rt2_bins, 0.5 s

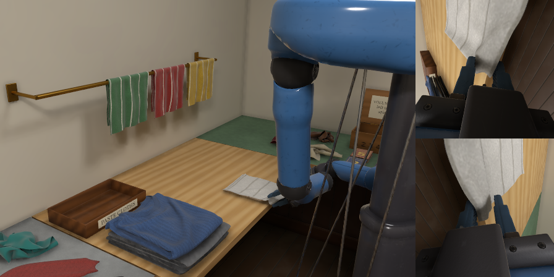R 567 -81 21, 62 54 -57, 44 37 82, 30. L 463 39 22, 62 54 -58, -43 -38 -82, 30. Base. Camera -800 709 769, 90 -28 -33, -29 -96 2

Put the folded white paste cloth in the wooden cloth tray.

0 123 123 128 127 127 128 174 125 127 129 130 128 127 173 128 128 128
